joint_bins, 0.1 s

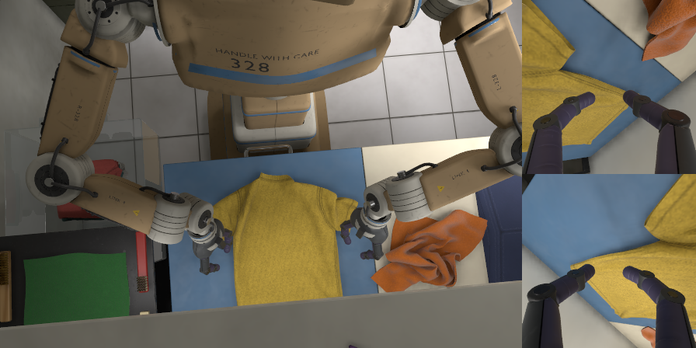R joints 71 32 -92 101 -59 -38 -2, 458 -170 910, 44 14 -89, -78 54 -30, 33, tips 0 -25 146, 0 24 146. L joints 83 25 -110 100 -52 -35 15, 461 159 909, 46 -11 -88, 72 62 30, 33, tips 0 25 146, 0 -24 146. Torso joints 595. Base. Camera 395 -70 1972, -12 1 -99, 8 100 0

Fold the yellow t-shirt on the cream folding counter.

127 128 130 131 120 130 143 67 128 128 128 128 128 128 127 127 131 130 118 132 144 68 128 128 128 128 128 128 128 128 128 128
